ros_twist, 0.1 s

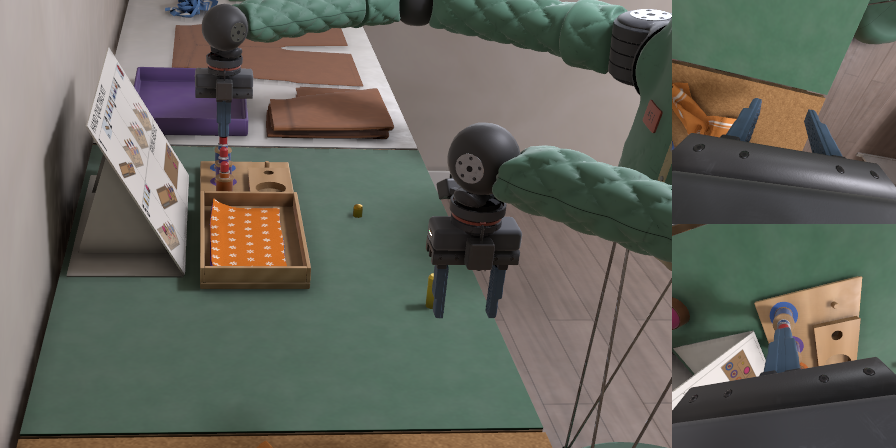R 848 -455 96, 0 0 -100, -99 12 0, 0. L 650 429 181, 0 0 -100, -99 11 0, 59. Camera 1134 1622 891, -22 -88 -43, -97 22 6

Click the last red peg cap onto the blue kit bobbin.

right_twist: {linear: {x: 0.000, y: -0.001, z: 0.021}, angular: {x: 0.03, y: 0.01, z: 0.01}}
right_gripper: {position: 0.000}
left_twist: {linear: {x: 0.000, y: 0.000, z: 0.000}, angular: {x: 0.00, y: 0.00, z: 0.00}}
left_gripper: {position: 0.059}
